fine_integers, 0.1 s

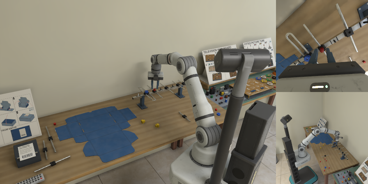R 643 -260 140, 0 0 -100, -73 -68 0, 28. Base. Camera -329 1009 1003, 58 -65 -49, -74 -68 2
64303,-25974,13963,-28749,12545,4,2806,0,0,0

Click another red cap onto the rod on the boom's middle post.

61812,-26329,16596,-28777,12483,11,3339,1,-1,-3
